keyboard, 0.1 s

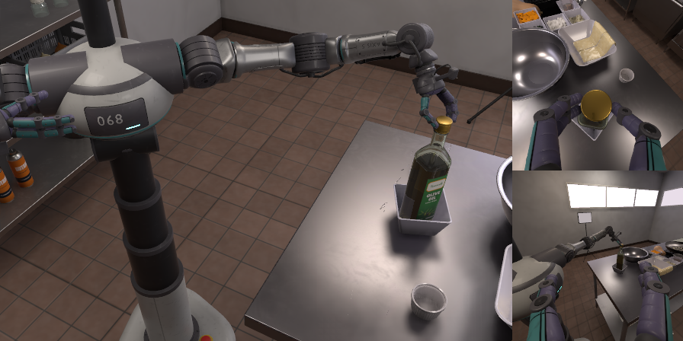R -276 367 543, 78 11 62, 62 -5 -78, 83, tips 0 -50 96, 8 49 97, -8 49 97. L 363 569 789, 32 74 -59, -88 0 -48, 29, tips 0 19 96, 8 -21 97, -8 -21 97. Camera 863, -1 66 75, 100 1 0

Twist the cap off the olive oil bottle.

L> x17 thumb 0 -3 -2 index 0 2 -1 middle 0 2 -1
